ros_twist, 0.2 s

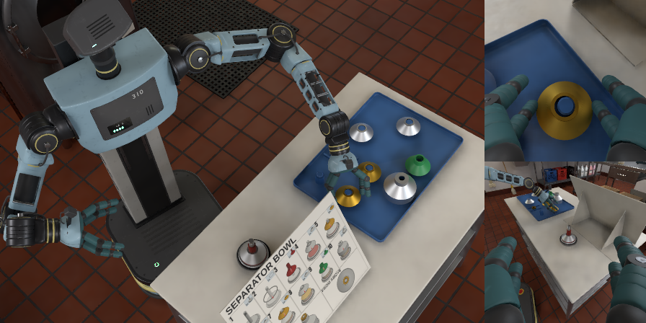R 411 -196 303, 33 87 -37, 94 -34 3, 112, tips 19 -66 131, 19 66 131, -19 66 131, -19 -66 131. L 563 437 36, 67 -23 -71, -32 -95 0, 86, tips 19 51 131, 19 -51 131, -19 -44 132, -19 43 132. Base. Camera 1246 -214 1627, -51 24 -83, 54 84 -9

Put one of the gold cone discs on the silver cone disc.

right_twist: {linear: {x: 0.000, y: 0.000, z: 0.000}, angular: {x: 0.00, y: 0.00, z: 0.00}}
right_gripper: {position: 0.112}
right_thumb: {thumb_x: 0.000, thumb_y: 0.000, thumb_z: 0.000}
right_index: {index_x: 0.000, index_y: 0.000, index_z: 0.000}
right_middle: {middle_x: 0.000, middle_y: 0.000, middle_z: 0.000}
right_ring: {ring_x: 0.000, ring_y: 0.000, ring_z: 0.000}
left_twist: {linear: {x: -0.014, y: -0.060, z: 0.128}, angular: {x: -0.01, y: 0.01, z: -0.09}}
left_gripper: {position: 0.086}
left_thumb: {thumb_x: 0.000, thumb_y: 0.000, thumb_z: 0.000}
left_index: {index_x: 0.000, index_y: 0.000, index_z: 0.000}
left_middle: {middle_x: 0.000, middle_y: 0.000, middle_z: 0.000}
left_ring: {ring_x: 0.000, ring_y: 0.000, ring_z: 0.000}
cmd_vel: {linear: {x: 0.000, y: 0.000}, angular: {z: 0.00}}
